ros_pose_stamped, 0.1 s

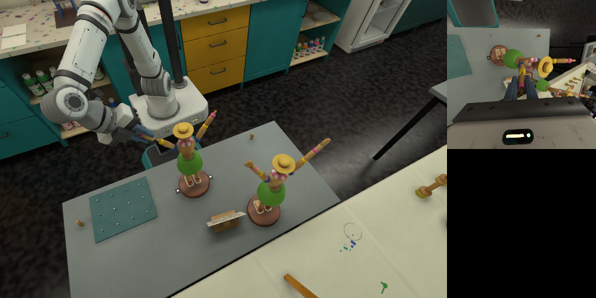R 454 -149 1133, 3 58 -82, 6 81 58, 16. Base. Camera 924 -171 1662, -49 30 -82, 51 86 1
pose: {position: {x: 0.4535, y: -0.1487, z: 1.1327}, orientation: {x: 0.035, y: 0.952, z: 0.304, w: 0.007}}
gripper: {position: 0.0155}
base: {forward: 0.0000, left: 0.0000, turn_left: 0.000}

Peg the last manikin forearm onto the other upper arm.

pose: {position: {x: 0.4538, y: -0.1464, z: 1.1305}, orientation: {x: 0.035, y: 0.953, z: 0.300, w: 0.008}}
gripper: {position: 0.0000}
base: {forward: 0.0002, left: 0.0000, turn_left: 0.000}
